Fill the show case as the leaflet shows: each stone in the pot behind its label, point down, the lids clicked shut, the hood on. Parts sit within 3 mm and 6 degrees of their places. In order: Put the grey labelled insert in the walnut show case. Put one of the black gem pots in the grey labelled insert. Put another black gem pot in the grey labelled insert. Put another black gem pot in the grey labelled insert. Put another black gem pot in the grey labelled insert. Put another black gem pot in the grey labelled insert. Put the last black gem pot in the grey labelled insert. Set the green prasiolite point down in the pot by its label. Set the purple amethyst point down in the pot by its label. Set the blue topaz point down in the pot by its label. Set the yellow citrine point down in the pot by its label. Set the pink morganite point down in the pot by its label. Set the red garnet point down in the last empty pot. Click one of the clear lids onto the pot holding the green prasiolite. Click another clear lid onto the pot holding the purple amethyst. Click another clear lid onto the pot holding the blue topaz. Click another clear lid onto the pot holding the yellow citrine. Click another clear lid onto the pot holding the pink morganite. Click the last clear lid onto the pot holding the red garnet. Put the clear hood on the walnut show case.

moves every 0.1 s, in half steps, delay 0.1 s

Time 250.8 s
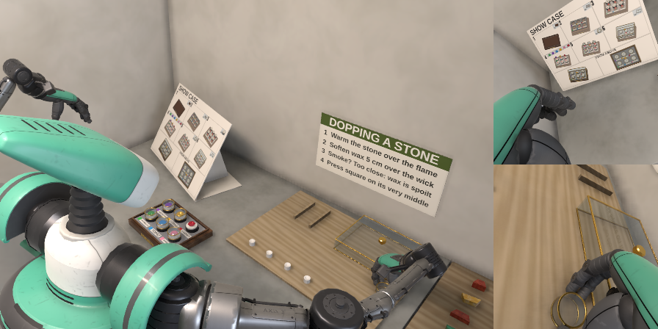C532 R597728455501600500472500596036t515520624i524571626m506571625r490540566l479539560e543669381 L372653540500600501441501419096t515512623i521394624m504394625r487393622l472396602e315665481

Rt501518496i499494498m500493497r500500497l500500497
Rt502522495i499492498m500491497l501500497
Rt501517496i499493498m500493497r500500497
R500496500t501518496i499490498m499491497r500500497l501501498
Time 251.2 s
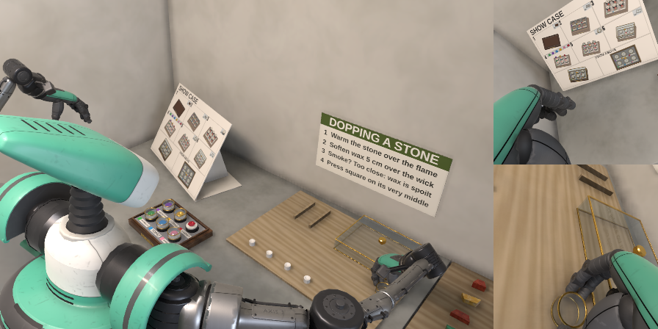C532 R596728455501600500472500596033t515522624i524570625m506570625r490540564l479539557e543669380 L372653540500600501441501419096t515512623i521394624m504394625r487393622l472396602e315665481

R500480500r500500497l501500498
R499462501r500500497l500500498
R493444504500498500500t502519496r500500497l500500498
R480438508500496500500t502520495m500491497l500500498
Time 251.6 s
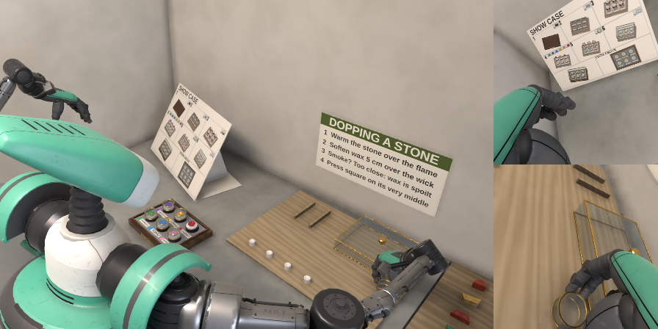C532 R596724455501600500472500596032t515522624i524569625m506570625r490540561l479540555e543668380 L373653540500600501441501419096t515512623i521394624m504394625r487393622l472396602e315665481

R457442518500492500500i498490497r500501497l500501498e500476476
R431454528500486500500t502521495i498489497m500490497l500501498e500480476
R413470536499480501500e498488483
R405480541500474500500t503524493i498488497m500489496r499501499l500501499
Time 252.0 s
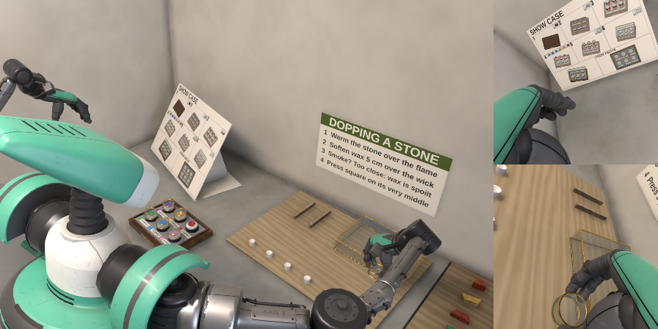C532 R587712459501600500466500594032t515522624i524569625m506570625r490541557l479541552e543664376 L372653540500600501441501419096t515512623i521394624m504394625r487393622l472396602e315665481

R402492541501472501500
R403496542500470503500r499501499
R403498542500470503500m500489497r500502499
R403500542500472500500
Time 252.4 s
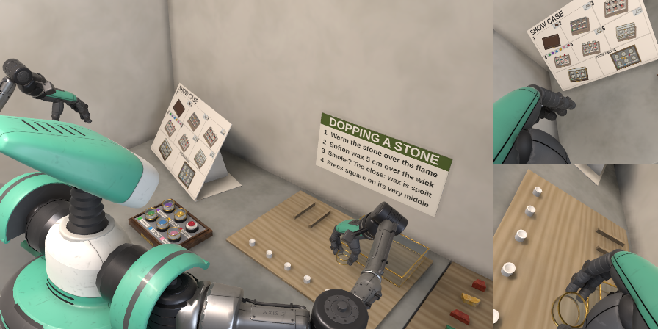C532 R567710468501600500448501586032t515523624i523570625m506569625r490542556l478542551e543663376 L372653540500600501441501419096t515512623i521394624m504394625r487393622l472396602e315665481

R402500541500472500500e502498526
R402498541500472503500e501496534
R402498541500472503500e500500538
R405500541500472500500e498502542
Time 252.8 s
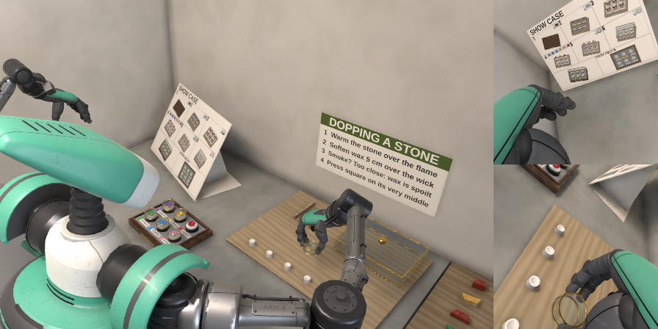C532 R546709477501600500431501573032t515523624i523570625m506570625r490543556l478542551e543664382 L372653540500600501441501419096t515512623i521394624m504394625r487393622l472396602e315665481

R405500541500472500500e496504549
R402500541500472500500e495504556
R402500541501472501500e492504559
R402500541501472501500e489502565
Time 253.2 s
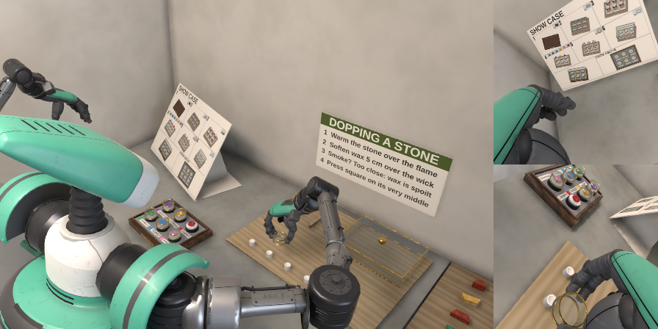C532 R525710486501600500418501557032t515523624i523570625m506570625r490543556l478542551e543664392 L372653540500600501441501419096t515512623i521394624m504394625r487393622l472396602e315665481

R402498541500472500500e484502569
R403498542500472500500e478502574
R403498542501472501500t501523494i499487497e473502574
R402500541501472501500e467502576
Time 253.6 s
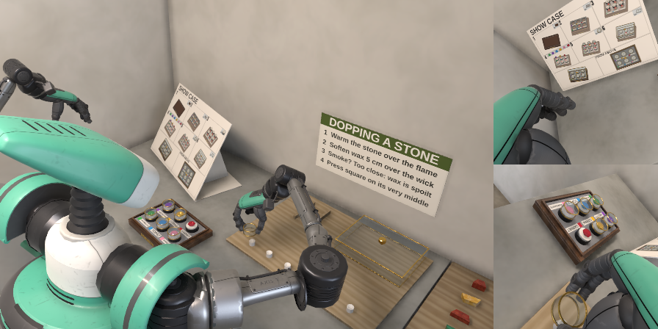C532 R504709495501600500408501538032t515523624i523570625m506570625r490543556l478542551e539665407 L373653540500600501441501419096t515512623i521394624m504394625r487393622l472396602e315665481

R403500540500472500500e461502576
R405500541500472500500e454502577
R403502542501472501500e447502575
R403506540501476501500e442504572
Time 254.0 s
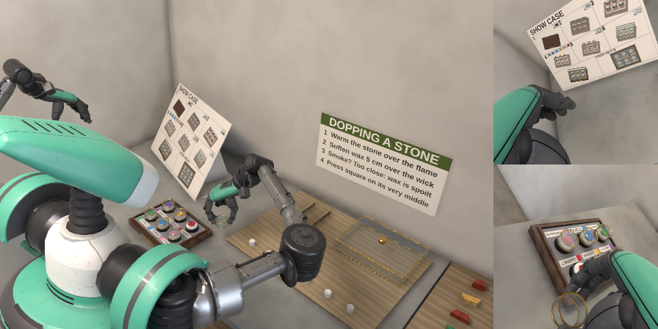C532 R483710504501600500402501518032t514522624i524569625m506570625r490543556l478542551e531665424 L372653540500600501441501419096t515512623i521394624m504394625r487393622l472396602e315665481

R413512536500482500500e444508560
R429516529501490499500e453506546
R454522518503496500500e470508530
R477522510
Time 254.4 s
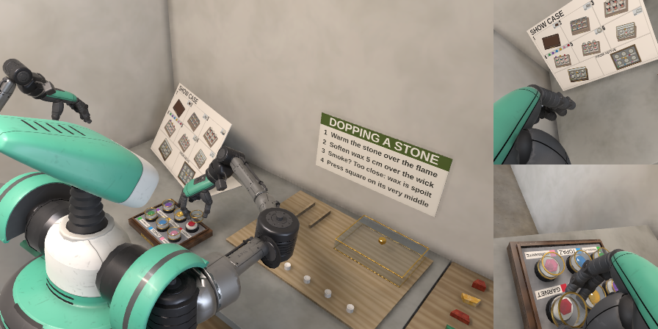C532 R465712512500600500400500504032t514522624i524569625m506570625r490543556l478542551e519666438 L372653540500600501441501419096t515512623i521394624m504394625r487393622l472396602e315665481

R491514502
R499504501500500500500
Rt503524493
hold
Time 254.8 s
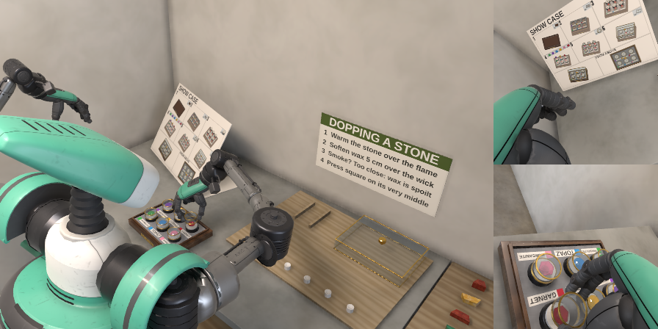C532 R462715513500600501400500503032t514522624i524569625m506570625r490543556l478542551e516667439 L373653540500600501441501419096t515512623i521394624m504394625r487393622l472396602e315665481

hold
R501504499503500500500
R501510499
R500514500503500500500
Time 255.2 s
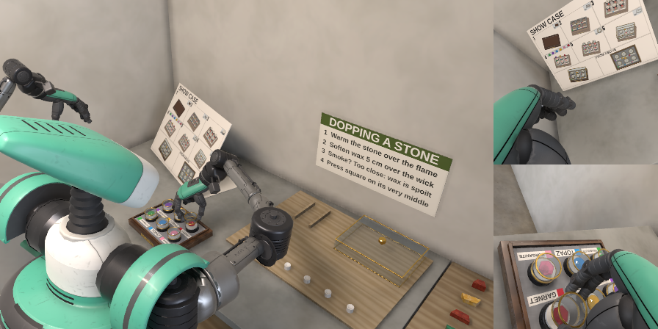C532 R462716513500600501400500503032t514523624i524569625m506570625r490543556l478542551e517667439 L372653540500600501441501419096t515512623i521394624m504394625r487393622l472396602e315665481

R500516500
R500514500
R500510500
R500508500
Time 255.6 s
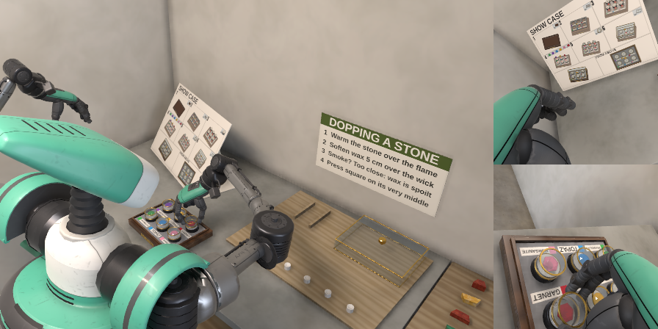C532 R462719513500600502400500503032t514523624i524569625m506570625r490543556l478542551e517669439 L372653540500600501441501419096t515512623i521394624m504394625r487393622l472396602e315665481

R501506499
R500506500
R500506500
R500508500
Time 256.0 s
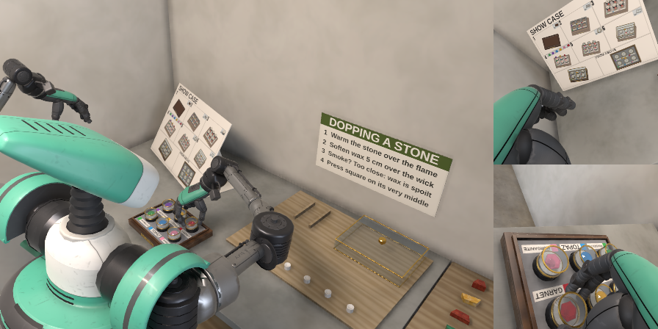C532 R462721513500600502400500503032t514523624i524569625m506570625r490543556l478542551e517670439 L372653540500600501441501419096t515512623i521394624m504394625r487393622l472396602e315665481

R500510500
R500516500
R501520499
R501524499
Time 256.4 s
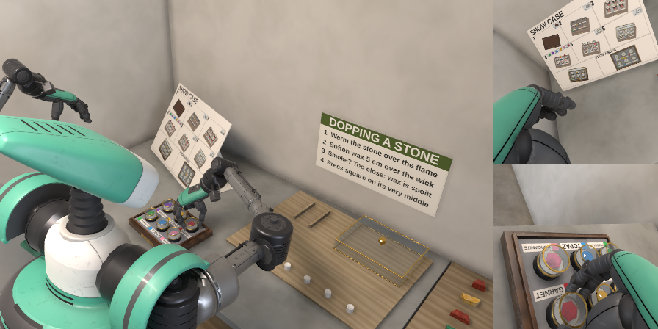C532 R462721514500600503400500503032t514523624i524569625m506569625r490543556l478542551e517671439 L372652540500600501441501419096t515512623i521394624m504394625r487393622l472396602e315665481

R501528499
R500526500
hold
hold
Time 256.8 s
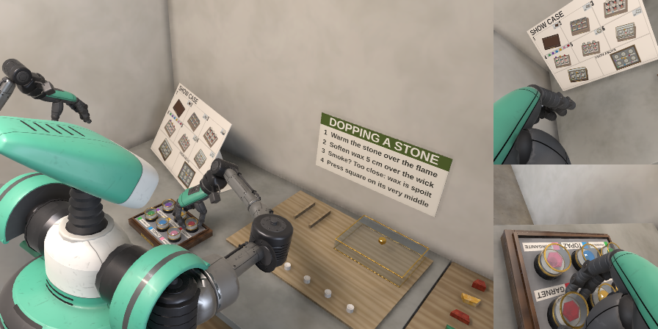C532 R462722513500600503400500503032t514522624i524568625m506569624r490543556l478542551e516671439 L372653539500600501441501419096t515512623i521394624m504394625r487393622l472396602e315665481

R503510500
R503498500t502519496i499492498m500492498
R503494500t501506499i500497499m500497499
R501494499t500499500i500500499m500500499
